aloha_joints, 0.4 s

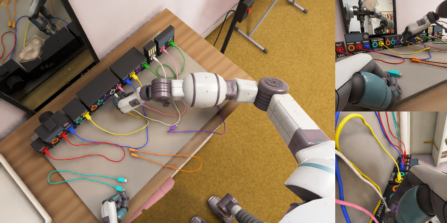R joints 65 37 -56 98 49 -33 -59, 823 -42 65, 80 4 -60, -2 100 3, 0, tips 23 45 153, 25 71 155, 9 56 78. L joints 2 14 19 126 64 -64 -14, 484 238 -6, 15 -55 -82, -94 18 -29, 0, tips 46 -81 125, 29 -56 79, 8 -50 80. Torso joints 481. Base. Camera 374 84 1095, 22 -22 -95, -70 -71 0
[0.030, 0.248, 0.323, 2.197, 1.123, -1.122, -0.249, 0.00, 0.046, -0.081, 0.125, 0.029, -0.056, 0.079, 0.008, -0.050, 0.080, 1.142, 0.643, -0.972, 1.716, 0.863, -0.583, -1.024, 0.00, 0.023, 0.045, 0.153, 0.025, 0.071, 0.155, 0.009, 0.056, 0.078, 0.481, 0.000, 0.000, 0.000]

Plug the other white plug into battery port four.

[0.031, 0.243, 0.321, 2.171, 1.139, -1.115, -0.267, 0.00, 0.043, -0.080, 0.126, 0.029, -0.056, 0.079, 0.007, -0.050, 0.082, 1.163, 0.629, -0.982, 1.678, 0.885, -0.571, -1.051, 0.00, 0.025, 0.056, 0.150, 0.026, 0.061, 0.152, 0.009, 0.056, 0.078, 0.481, 0.000, 0.000, 0.000]
